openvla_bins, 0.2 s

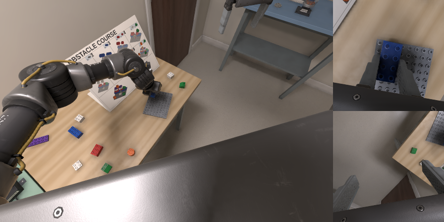R 240 -283 484, 0 47 88, -96 24 -13, 110. L -72 -105 767, 11 12 99, 96 24 -13, 30. Camera 684, 0 -47 -88

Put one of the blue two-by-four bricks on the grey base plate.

128 128 128 128 128 128 255 130 132 139 128 126 125 0
